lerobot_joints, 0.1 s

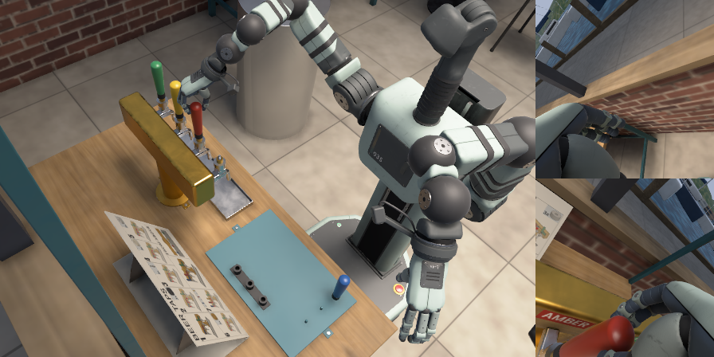R joints 164 55 38 103 79 -5 -29, 472 -411 380, -1 1 -100, 88 -47 -1, 24, tips 11 20 104, 21 57 106, 5 56 105, -9 35 48. L joints 165 5 17 71 74 -47 -14, 498 300 543, 1 0 -100, -66 -75 -1, 81, tips 13 10 103, 18 -89 104, 3 -89 105, -11 -90 102. Torso joints 690. Base. Camera 862 337 1237, -39 -43 -81, -80 60 7
{"right_j1.pos": 164.1, "right_j2.pos": 55.1, "right_j3.pos": 37.6, "right_j4.pos": 102.5, "right_j5.pos": 79.0, "right_j6.pos": -5.3, "right_j7.pos": -28.5, "right_grip.pos": 30, "right_thumb_x.pos": 11.3, "right_thumb_y.pos": 19.7, "right_thumb_z.pos": 104.4, "right_index_x.pos": 20.8, "right_index_y.pos": 57.3, "right_index_z.pos": 105.6, "right_middle_x.pos": 4.6, "right_middle_y.pos": 56.0, "right_middle_z.pos": 104.5, "right_ring_x.pos": -8.6, "right_ring_y.pos": 34.8, "right_ring_z.pos": 47.8, "left_j1.pos": 165.3, "left_j2.pos": 4.6, "left_j3.pos": 17.1, "left_j4.pos": 70.6, "left_j5.pos": 74.0, "left_j6.pos": -47.0, "left_j7.pos": -13.5, "left_grip.pos": 100, "left_thumb_x.pos": 12.6, "left_thumb_y.pos": 10.3, "left_thumb_z.pos": 103.3, "left_index_x.pos": 17.7, "left_index_y.pos": -89.0, "left_index_z.pos": 104.3, "left_middle_x.pos": 3.4, "left_middle_y.pos": -89.5, "left_middle_z.pos": 105.3, "left_ring_x.pos": -10.6, "left_ring_y.pos": -90.1, "left_ring_z.pos": 102.1, "t1.pos": 690.5, "forward.pos": 0.0, "left.pos": 0.0, "turn_left.pos": 0.0}

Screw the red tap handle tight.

{"right_j1.pos": 162.2, "right_j2.pos": 35.9, "right_j3.pos": 25.5, "right_j4.pos": 100.1, "right_j5.pos": 78.0, "right_j6.pos": -12.4, "right_j7.pos": 3.7, "right_grip.pos": 12, "right_thumb_x.pos": 13.2, "right_thumb_y.pos": 32.3, "right_thumb_z.pos": 101.9, "right_index_x.pos": 19.4, "right_index_y.pos": 50.1, "right_index_z.pos": 104.1, "right_middle_x.pos": 4.6, "right_middle_y.pos": 53.0, "right_middle_z.pos": 103.5, "right_ring_x.pos": -8.6, "right_ring_y.pos": 35.8, "right_ring_z.pos": 46.9, "left_j1.pos": 165.3, "left_j2.pos": 4.6, "left_j3.pos": 17.1, "left_j4.pos": 70.5, "left_j5.pos": 74.1, "left_j6.pos": -47.1, "left_j7.pos": -13.5, "left_grip.pos": 100, "left_thumb_x.pos": 12.6, "left_thumb_y.pos": 10.3, "left_thumb_z.pos": 103.3, "left_index_x.pos": 17.7, "left_index_y.pos": -89.0, "left_index_z.pos": 104.3, "left_middle_x.pos": 3.4, "left_middle_y.pos": -89.5, "left_middle_z.pos": 105.3, "left_ring_x.pos": -10.6, "left_ring_y.pos": -90.1, "left_ring_z.pos": 102.1, "t1.pos": 690.5, "forward.pos": 0.1, "left.pos": 0.0, "turn_left.pos": 0.0}
